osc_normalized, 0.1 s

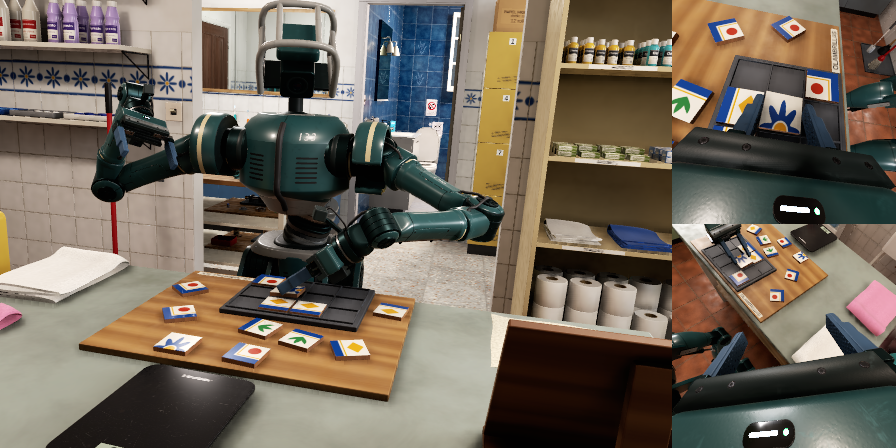R 302 -255 251, 57 54 -62, 80 -52 29, 110. L 450 132 49, 5 -80 -60, -100 1 -8, 54. Base. Camera 1425 441 413, -95 -22 -23, -23 97 5

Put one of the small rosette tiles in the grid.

[0.000, 0.000, 0.000, 0.000, 0.000, 0.000, -1.00, -0.006, -0.003, -0.008, 0.000, 0.000, 0.000, 0.13, 0.000, 0.000, 0.000]
